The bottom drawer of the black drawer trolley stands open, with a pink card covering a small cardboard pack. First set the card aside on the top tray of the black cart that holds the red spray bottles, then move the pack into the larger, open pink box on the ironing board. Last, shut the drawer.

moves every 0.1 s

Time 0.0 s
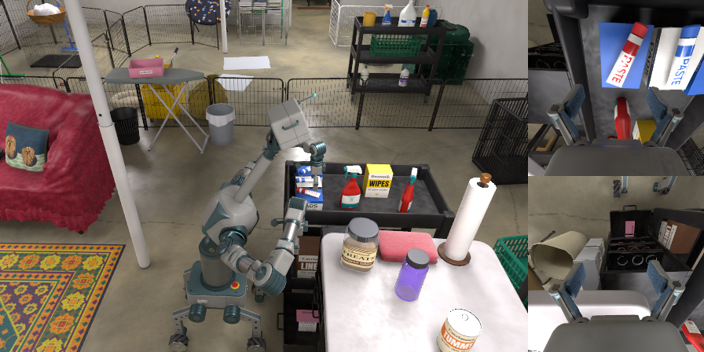C536 R530800537499600499504501600096e501770468 L563800647500600500505499600096e516770709

R499499500 L499499500
B500503500
B500509500
B500519499
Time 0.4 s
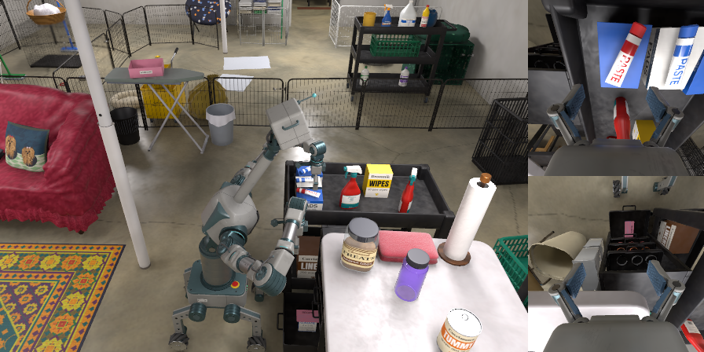C536 R530801538499600500504500600096e501770469 L563800648500600501505499600096e516770710

B499529499
B499537498
B499545498
L499499503 B499551498
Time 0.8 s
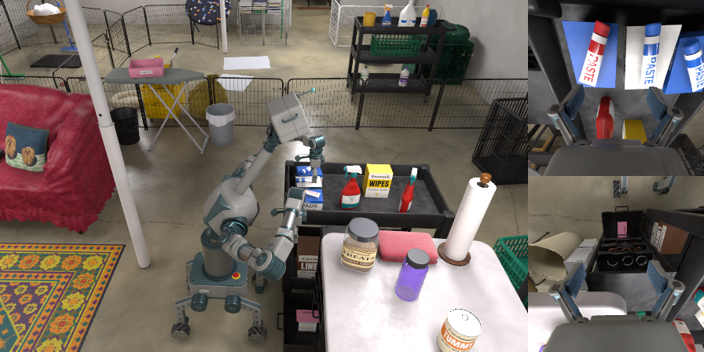C536 R530800553499600500504500600096e501770485 L563800663500600501505499600096e516771726

B499557498
B499561498
B499565498
B499568497
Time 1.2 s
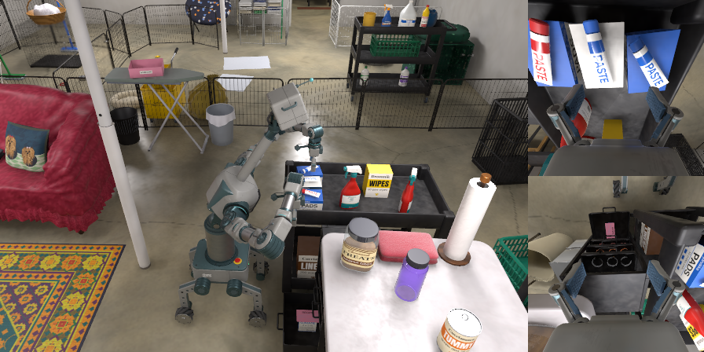C536 R530800583499600500505500600096e501770511 L565800693500600501506499600096e518770752

B499568497
B499569498
B499567498
B499564498
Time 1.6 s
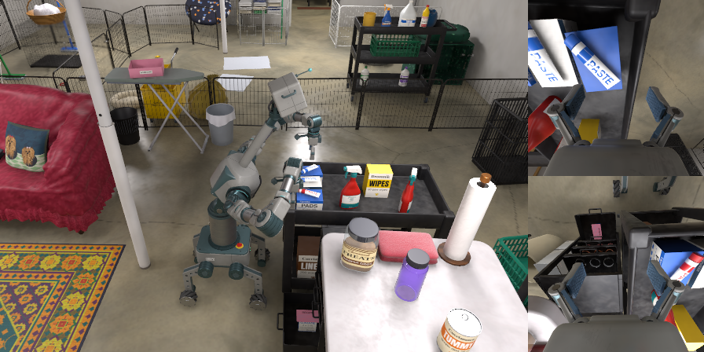C536 R531800612499600499506501600096e501770540 L566801722500600500507500600096e521770780

B499560498
B499555498
B499548498
B499541499
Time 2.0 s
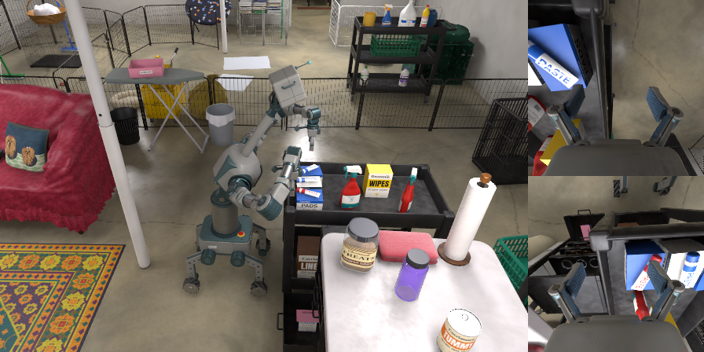C536 R532800635499600499507501600096e501770564 L568801745500600500507500600096e522770804

B500533499
B500524499
B500515499
hold
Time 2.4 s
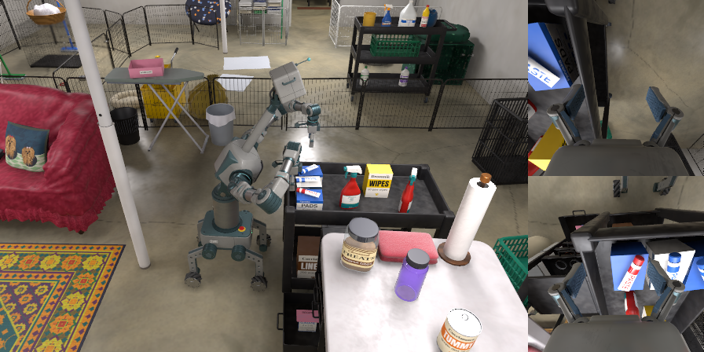C536 R532800644499600499507501600096e501771574 L568801753500600500507500600096e524770815

hold
hold
hold
hold
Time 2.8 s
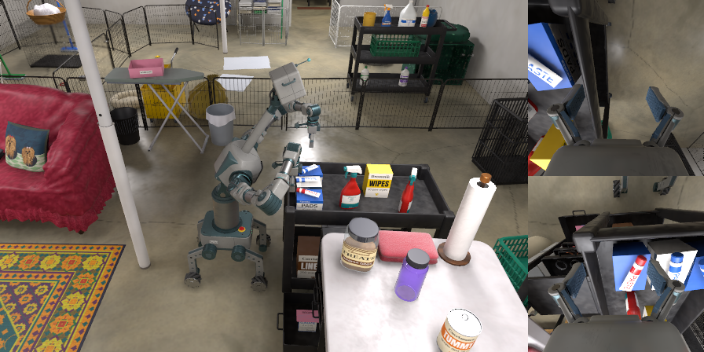C536 R532800643499600500507500600096e501771574 L568800752500600501508499600096e524770814

hold
R498499486500500497500 L499488501 B500500500
R497500469500500495500 L499478500
R495502456500500493500 L498472498
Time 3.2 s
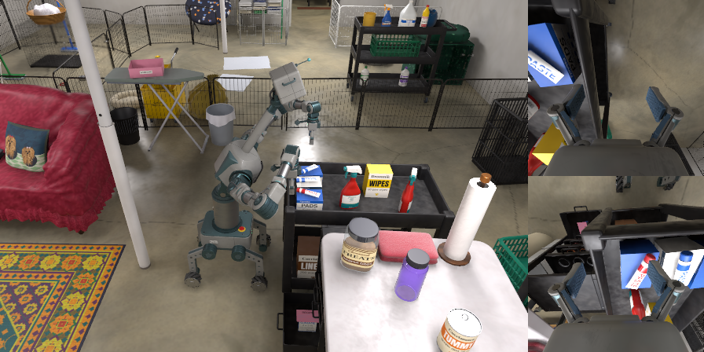C536 R532801637503600499507500600096e497774571 L568796753500600500507500600096e523768814

R494504451500500492500 L499473498
R493508448499500492500 L500476499
R493511448499500493500 L499481500
R492515451499500494500 L499489500
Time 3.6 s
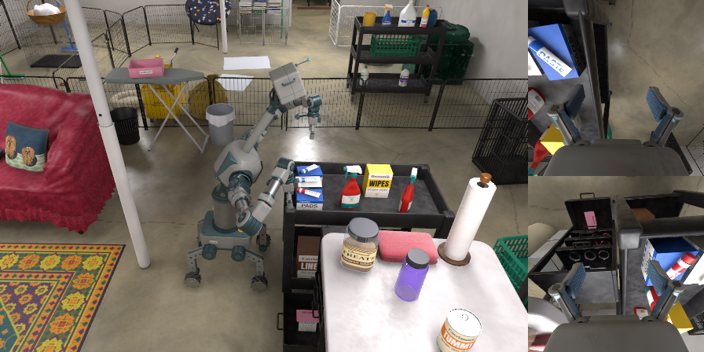C536 R529805613515599500507499600096e479789560 L568786752500600500508500600096e524765811

R491520452499500495500
R490525455499500497500
R490528457499500498500
R490533461
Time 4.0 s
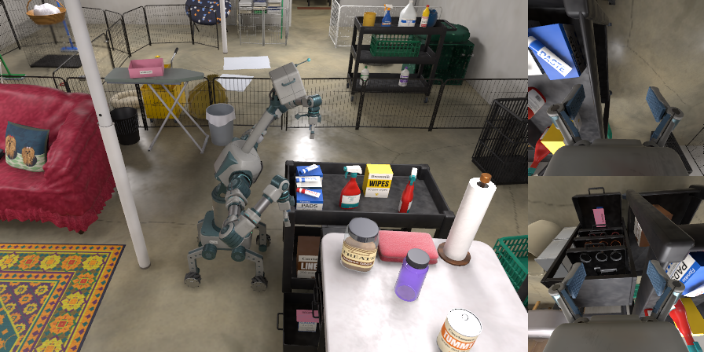C536 R525817593520598500506499600096e460804556 L568786752500600500508500600096e524764811

R490537464
R491540469
R493542473
R495546477498500500500
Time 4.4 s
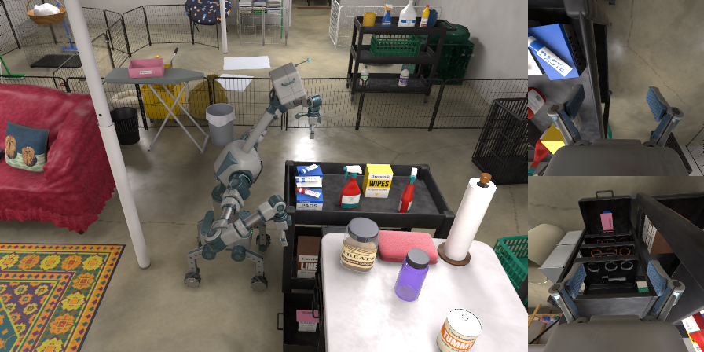C536 R522836580519598500506499600096e442813559 L568786752500600500508500600096e524764811

R497548481
R498549484499501501500e484505504
R499550487e490504503
R501550490e496501502
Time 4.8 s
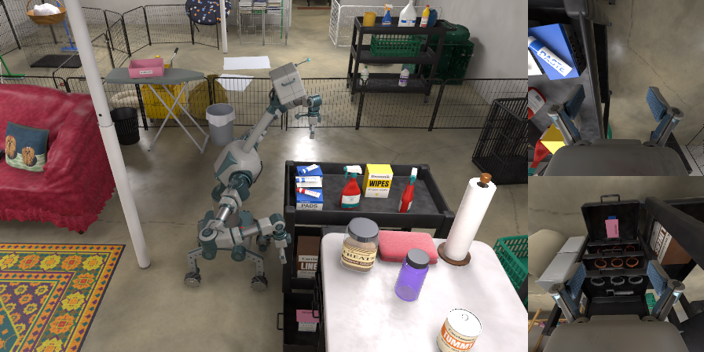C536 R521858574518598499507500600096e434815561 L568786752500600500508500600096e524764811

R501550492499500501500e500499500 Le500498498
R502552494e506499497
R503551495500500500500e510497496
R502551496500500500500e514496494
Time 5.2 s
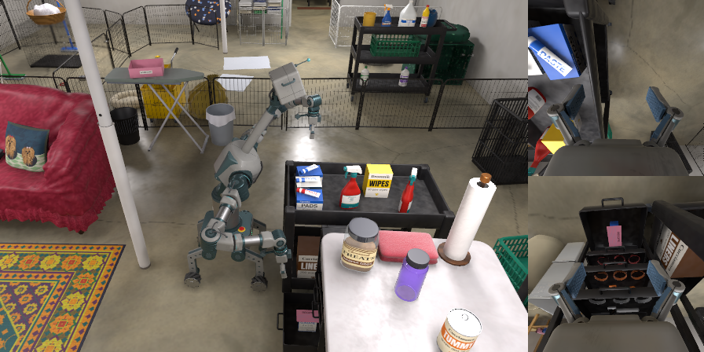C536 R522881571516599499507500600096e434815561 L568786752500600500508500600096e523764811

R502551496500500501500e520495493
R503550496e527492491
R504551496499499500500e535491491
R505551497499499500500e542493491
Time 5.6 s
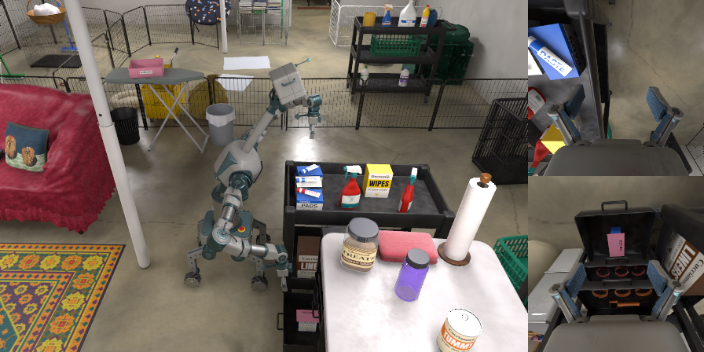C536 R523901569515599499507500600096e444812558 L568786752500600500508499600096e523764811

R506551498500500500500e547498493
R508551499
R509551499500500500500
R510550499
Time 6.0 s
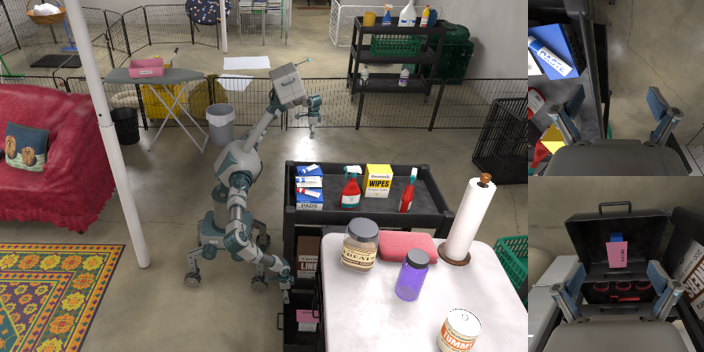C536 R527927567514599499507500600096e464813556 L568786752500600501508499600096e523764811

R511549500e548523507
R511544501
R510538501
R509529500
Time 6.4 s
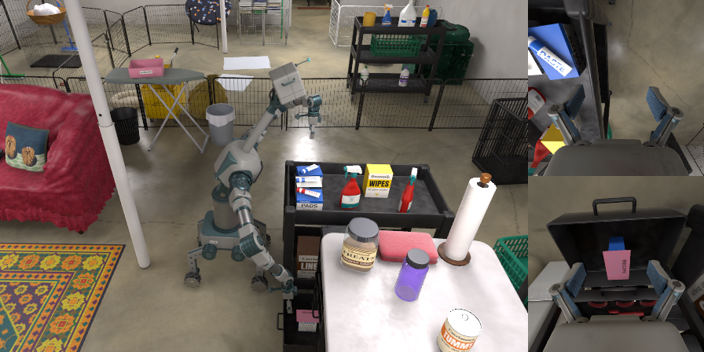C536 R531944567514599499507500600096e481822560 L568786752500600501508499600096e523764811

R506521501
R504510501
hold
hold
hold
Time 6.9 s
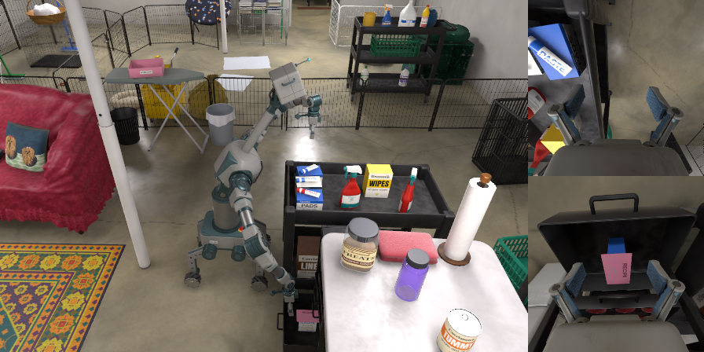C536 R533951567514599499507500600096e486827562 L568786752500600500508499600096e523764811

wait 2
R499497501 L498498501
R498496501
hold
L499498501
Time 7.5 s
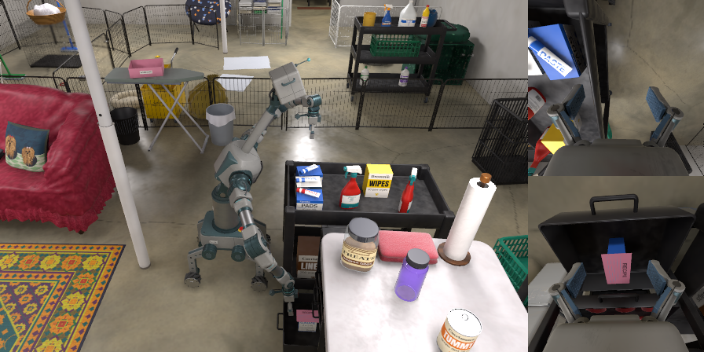C536 R533950567514599499507500600096e486826562 L568785752500600501508499600096e523763811

hold
hold
R510508500500501499500
R520518500500502498500
R524523500500503498500
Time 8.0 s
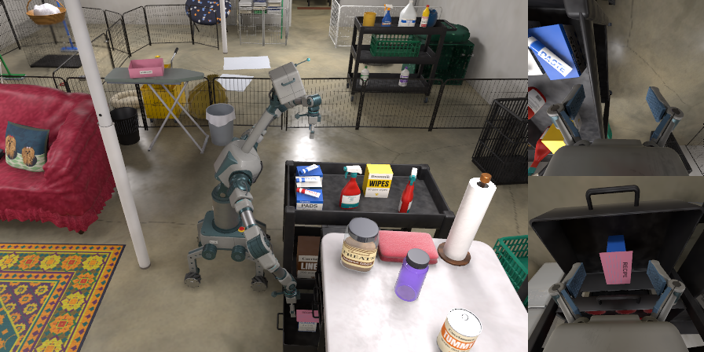C536 R537955567515599499508500600096e490830564 L568785752500600500508499600096e523763811

R524524499499503498500
R520523499499502499500
R514522500499502499500
R507519500
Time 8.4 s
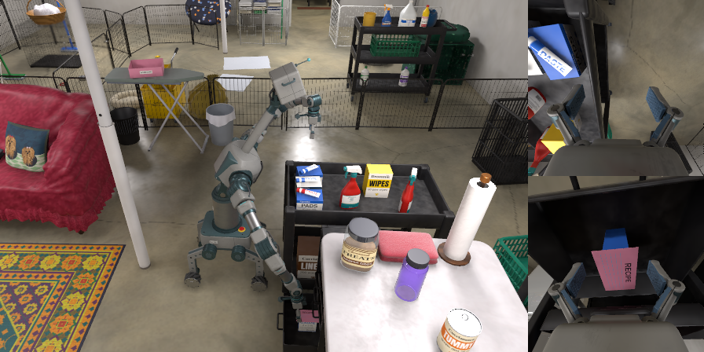C536 R546966566516599498512500599096e498842572 L568785752500600500508499600096e523763811

R503515500
R501507500
hold
R499498500
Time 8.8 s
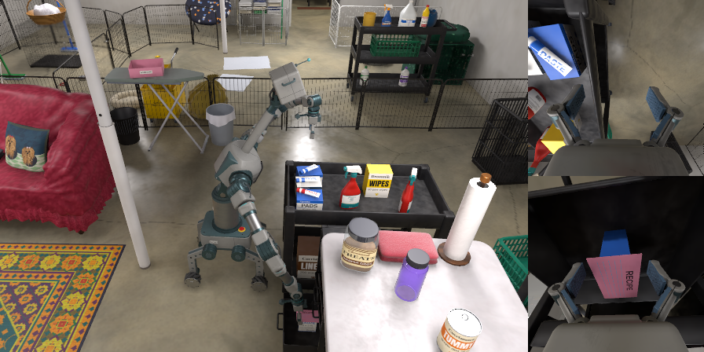C536 R547971566517599498512500599096e499847575 L568785752500600500508499600096e523763811

R499498501500500500478
hold
hold
hold
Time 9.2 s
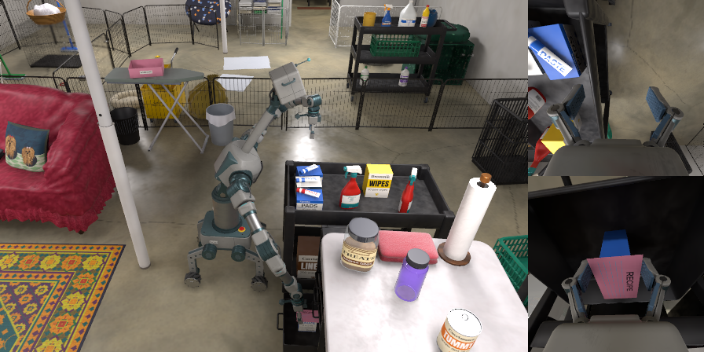C536 R547971566517599498512500599076e499847576 L568785752500600500508499600096e523763811

hold
hold
R492488501
R483479501
R473479501e484478481
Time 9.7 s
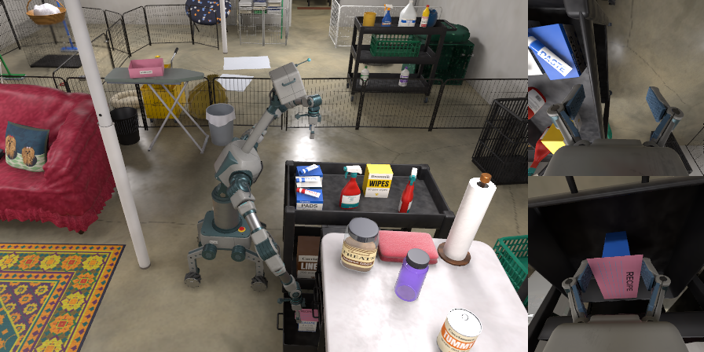C536 R543967566517599498512500599076e498842572 L568785752500600501508499600096e523763811

R466484504
R463481505 L499499501
R466472505
R477459505500499499500
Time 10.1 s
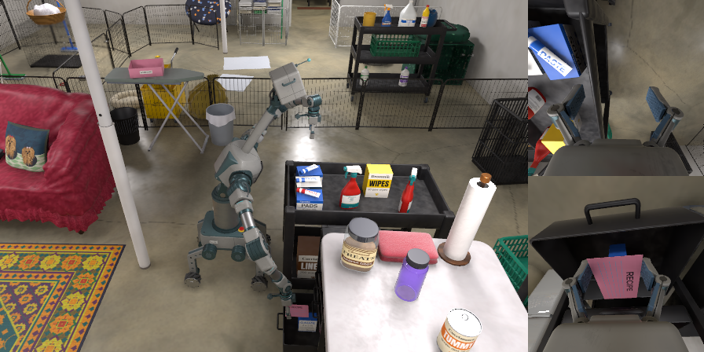C536 R531960567517599497513501599076e485832563 L568785752500600501508499600096e523763811

R489450505
R495445505
R496444505501499500500
R496445505
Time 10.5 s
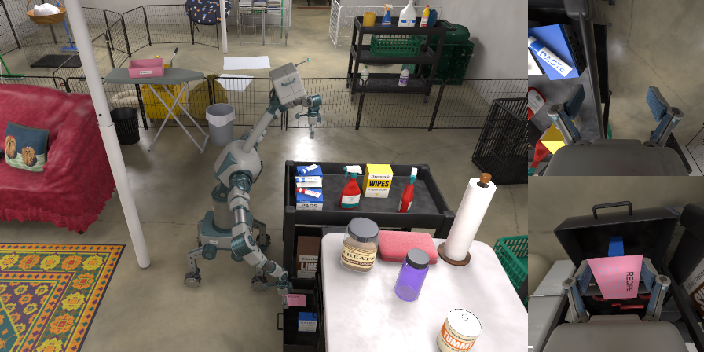C536 R526939569518598497512501599076e470818557 L568785752500600501508499600096e523763811

R496445505500499500500
R497445505500499500500
R497444505
R496444505501499500500e466488502
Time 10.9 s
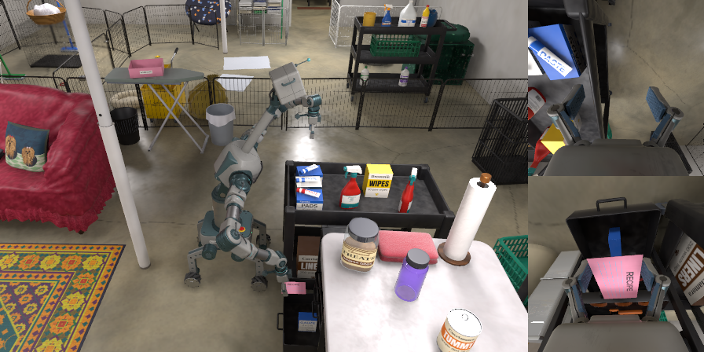C536 R525912571519598497510501599076e454808557 L568785752500600501508499600096e523764811

R496445505501499499500
R497445505
R497445505500499500500
R497444505
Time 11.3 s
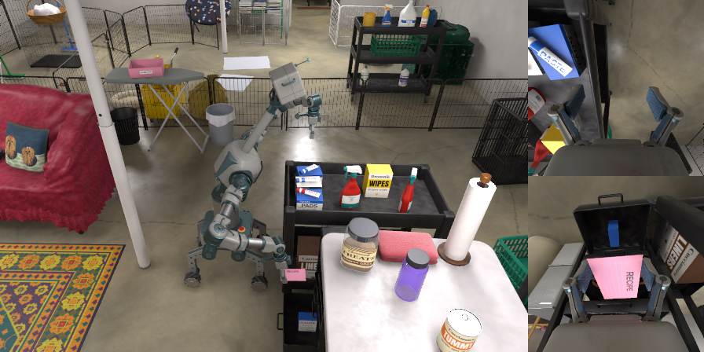C536 R523892573520598498510500600076e440804559 L568785752500600501508499600096e523764811

R496444505501499500500e482497505
R496444505e485501504
R497445505501498500500e492501503
R497444506e495501501
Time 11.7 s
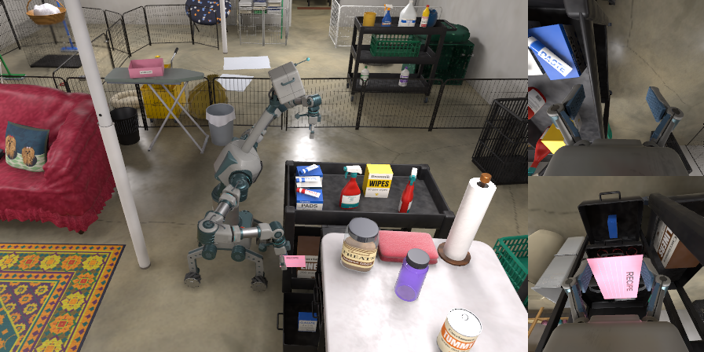C536 R521865575521598498508500600076e432803562 L568785752500600501508499600096e523763811

R498445508500499500500e501503499
R500444512500499499500
R501446517501498498500
R505449524501497498500
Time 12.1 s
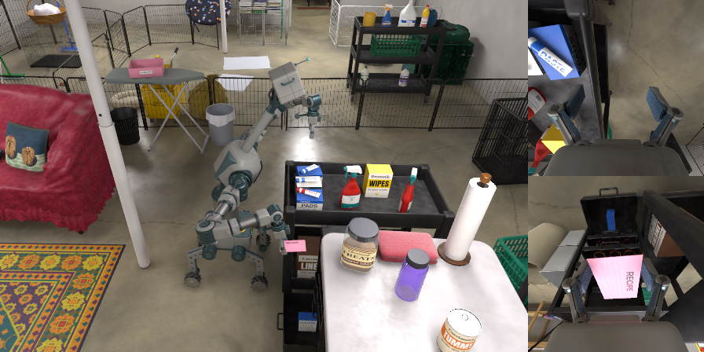C536 R521842579523597497507501600076e432804562 L568785752500600501508499600096e523763811

R508451530501497498500
R509455535501496498500
R511458539501496498500
R512461541501496497500
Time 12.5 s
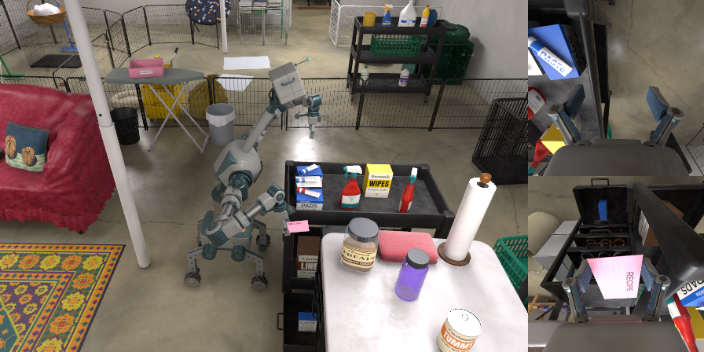C536 R525824592527596498503501600076e447803558 L568785752500600501508499600096e523763811

R513463542501496497500
R514465544501496498500
R516468546501496499500e571487506 Le502501498
R518473548501495500500
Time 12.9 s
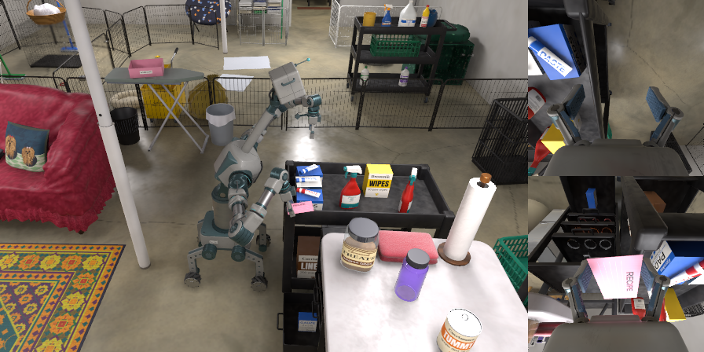C536 R532810610530595500499501600076e474800557 L568785752500600501508499600096e523763811

R520478550500495500500
R521486551500496502500e558476523 Le502501499
R522492550500496503500e545470525
R523495549500496503500e541471528
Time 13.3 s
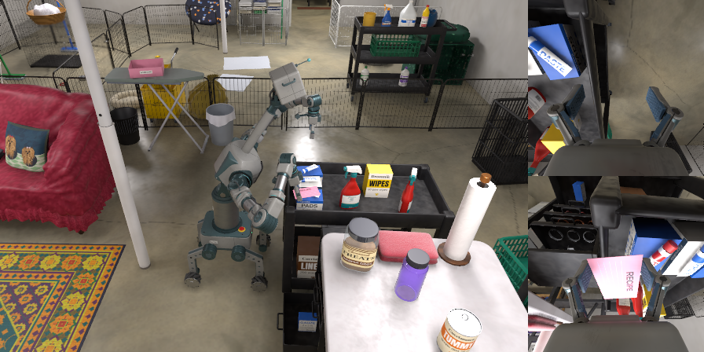C536 R541804631528596501493501600076e499788567 L568785752500600501508499600096e523763811

R524498549501496503500e542478532
R525500549501496503500e537478533
R525500550500496503500e537480537
R523498549500496503500e537487539
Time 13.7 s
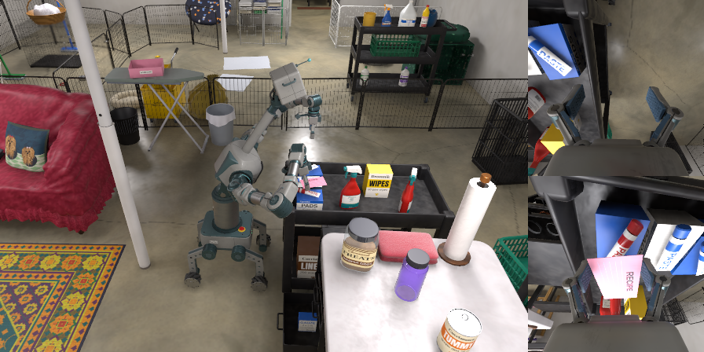C536 R551803649523597502489501599076e515778581 L568786752500600501508499600096e523763811

R525500548501497503500e536493541
R529502546501497503500e534496544
R531504544500497503500e531498545
R534507540500497503500
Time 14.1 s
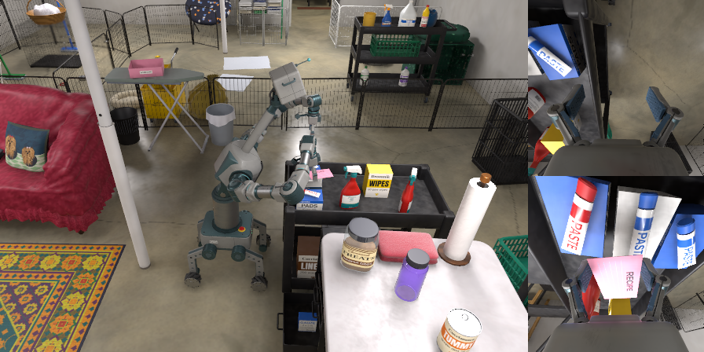C536 R563804670517598502484501599076e530774600 L568786752500600500508500600096e523763811

R537509536501497502500
R541513530500498502500
R545515525500498502500
R546518519500499502500
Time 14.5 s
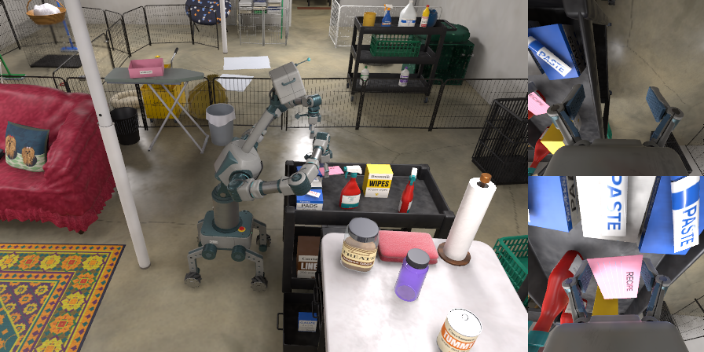C536 R580809685512599501481501598076e539777618 L568786753500600500508500600096e523763811

R546518514501500502500
R543518511501500502500
R538516509500499501500
R529512506500499500500
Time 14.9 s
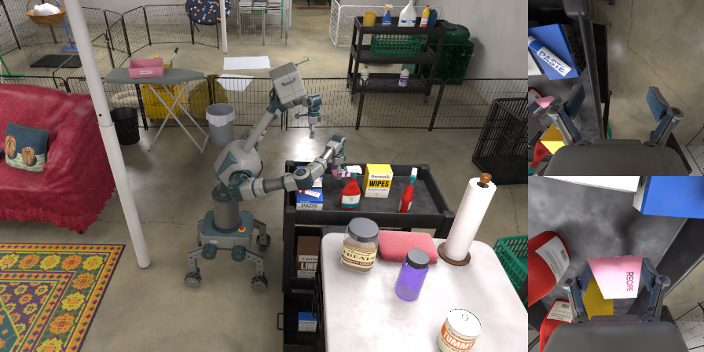C536 R602818692507600501481500598076e544782635 L568786753500600500507500600096e523763811

R521509503
R511505500500500499500
R504501499
hold
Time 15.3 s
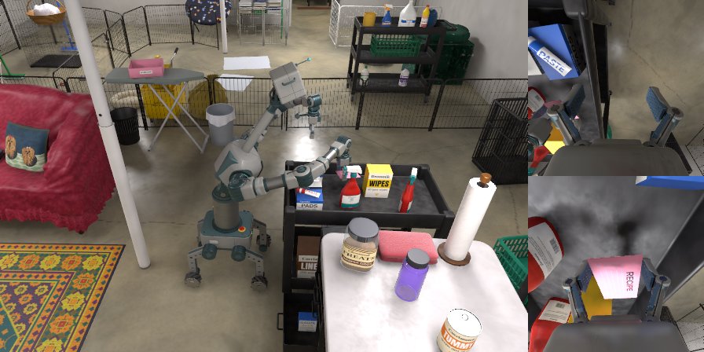C536 R608821693507600501481501598076e545783641 L568785753500600500508500600096e523763811

hold
hold
hold
R498499498
R498499497
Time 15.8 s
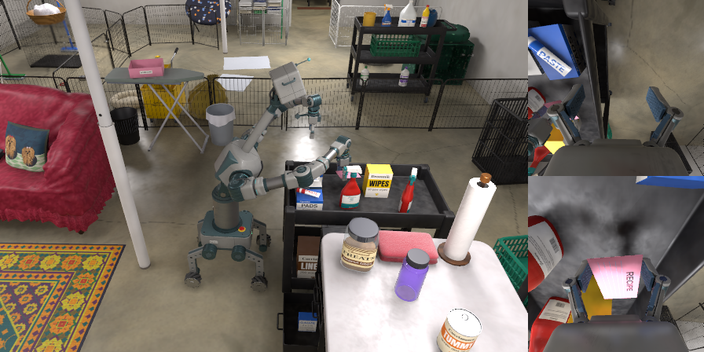C536 R608821693507600501480501598076e545783641 L568785753500600500508500600096e523763811

hold
hold
hold
R500512499
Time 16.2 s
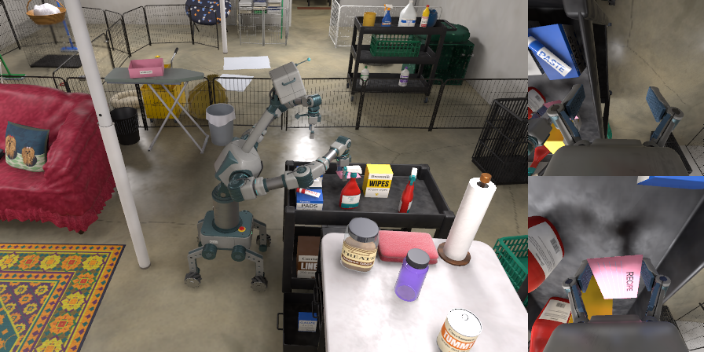C536 R608821693507600501480501598076e545783640 L568785753500600500508500600096e523763811

R501525499501500499500
R501532498
R501533498501500499500
R500529499
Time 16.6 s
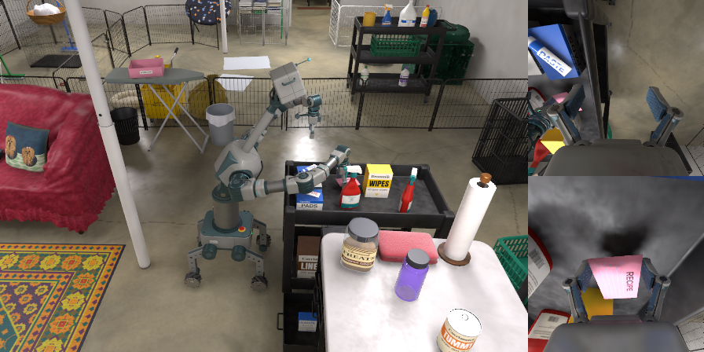C536 R609836693508600502480500598076e546791637 L568785753500600500508500600096e523763811

R500523499
R499517499
R499512499
R498506499
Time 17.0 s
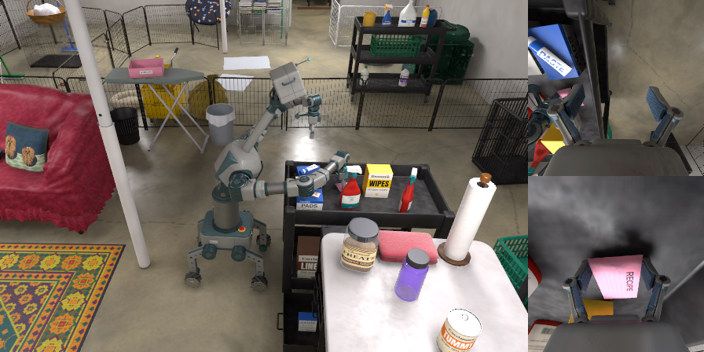C536 R609843692508600502480500598076e547795635 L568785753500600500508500600096e523763811

R498500500500500499520
R499498500
R499498499
hold
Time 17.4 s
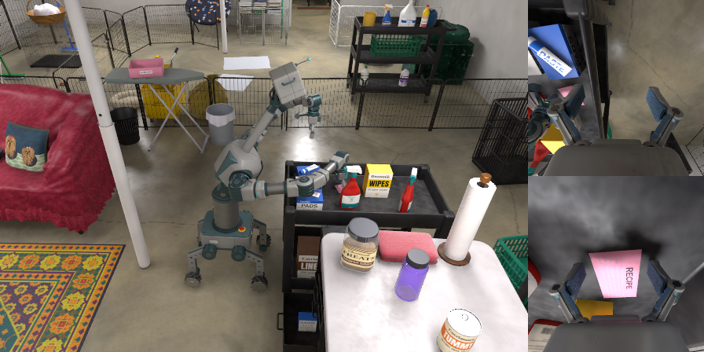C536 R609843693509600502480500598096e547795635 L568785753500600500508500600096e523763811

hold
hold
R498483499
R497467498
R496453498500500501500
